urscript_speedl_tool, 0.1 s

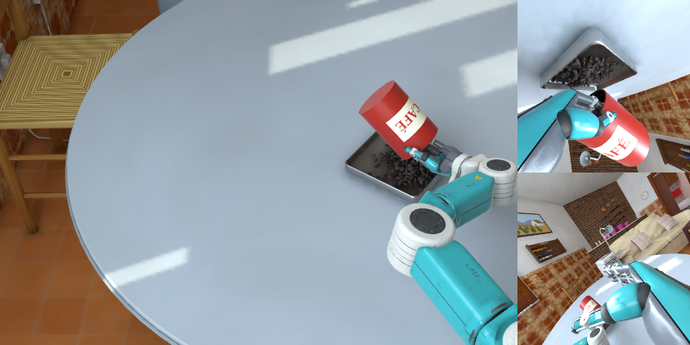R 493 709 806, -98 -6 18, 19 -11 98, 63, tips 10 -8 81, 14 69 82, 3 70 83, -8 70 80, -19 69 68. L 190 929 981, -82 -33 48, -4 -78 -62, 0, tips 15 -32 80, 12 -39 82, 3 -29 82, -7 -28 78, -18 -38 71. Camera 1019, -5 70 71, 100 7 0

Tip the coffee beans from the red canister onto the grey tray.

speedl(in_tool([0.000, 0.000, 0.000, 0.00, 0.00, 0.00]), a=5) # right
rq_move(0) # right
set_thumb([0.000, 0.000, 0.000]) # right
set_index([0.000, 0.000, 0.000]) # right
set_middle([0.000, 0.000, 0.000]) # right
set_ring([0.000, 0.000, 0.000]) # right
set_little([0.000, 0.000, 0.000]) # right
speedl(in_tool([0.004, -0.008, 0.033, 0.56, 0.65, -0.41]), a=5) # left
rq_move(253) # left
set_thumb([0.000, 0.000, 0.000]) # left
set_index([0.000, 0.000, 0.000]) # left
set_middle([0.000, 0.000, 0.000]) # left
set_ring([0.000, 0.000, 0.000]) # left
set_little([0.000, 0.000, 0.000]) # left
